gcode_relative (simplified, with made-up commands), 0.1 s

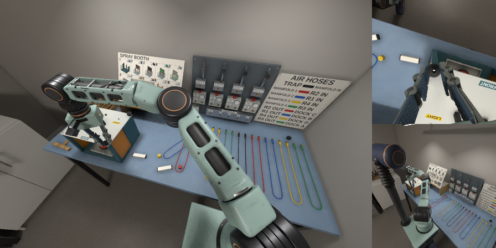R 233 607 216, 0 -1 -100, -54 84 0, 24. Base. Head 15 49. Camera -5 156 728, 64 18 -75, 27 -96 0

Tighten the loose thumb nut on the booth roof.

G91 G1 X-0.7 Y-0.4 Z-0.1 A0.1 B-0.2 C-11.8 S12.8
